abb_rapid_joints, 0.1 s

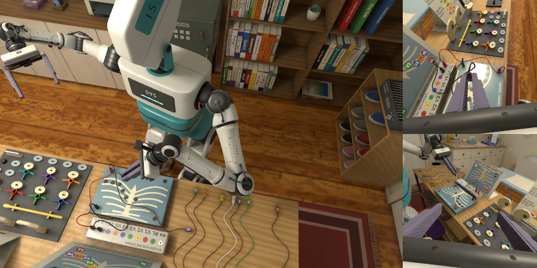R joints 138 115 -100 98 -42 100 -55, 309 -431 353, 42 79 -44, 88 -47 0, 128. L joints 51 41 -41 136 -117 83 23, 421 44 229, 44 -57 -70, -79 -61 0, 11. Torso joints 318. Base. Camera 639 459 1145, -48 -24 -84, -47 88 2
T_ROB_R: MoveAbsJ [137.9,114.9,-100.0,97.8,-42.3,99.6,-54.6], vmax, fine, tool0;
T_ROB_R: g_MoveTo 128.0;
T_ROB_L: MoveAbsJ [51.3,40.5,-40.9,136.2,-116.9,82.9,23.5], vmax, fine, tool0;
T_ROB_L: g_MoveTo 10.8;
Set_torso [318.0];
Set_base [0.0,0.0,0.0];

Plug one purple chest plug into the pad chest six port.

T_ROB_R: MoveAbsJ [138.0,115.0,-100.0,97.8,-42.2,99.6,-54.7], vmax, fine, tool0;
T_ROB_L: MoveAbsJ [50.2,33.0,-48.8,133.6,-127.6,82.5,26.5], vmax, fine, tool0;
T_ROB_L: g_MoveTo 0.0;
Set_base [0.1,-0.1,0.0];
